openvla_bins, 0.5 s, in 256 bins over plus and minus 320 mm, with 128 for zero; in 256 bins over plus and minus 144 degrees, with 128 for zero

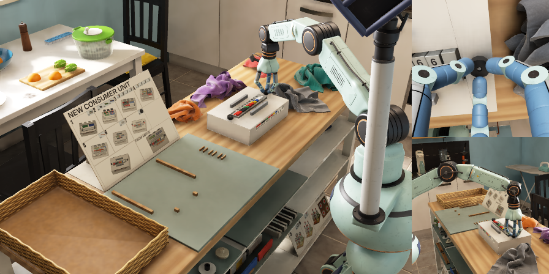R 261 -207 2108, 0 84 54, 97 -14 21, 16, tips 0 -17 147, 14 8 147, -14 7 146. Base. Camera 1074, 0 -84 -54

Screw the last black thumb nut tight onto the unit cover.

128 128 128 128 174 158 27 128 129 128 128 128 128 129 128 128 128 128 128
